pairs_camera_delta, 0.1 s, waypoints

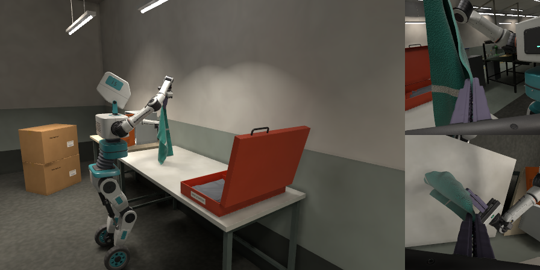R -338 -245 2275, -23 82 53, -57 -55 61, 3. L -393 -63 2354, 3 18 -98, -100 -1 -3, 3. Base. Camera 1512, 1 -98 -19

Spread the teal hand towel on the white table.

R: position x=+7 y=-2 z=+5 rotation rx=+2.1 ry=+3.6 rz=+2.7 grip=-3 | L: position x=+3 y=-8 z=+12 rotation rx=+2.0 ry=-6.9 rz=-0.9 grip=-3 | base forward=+0 left=+0 turn_left=+0.0
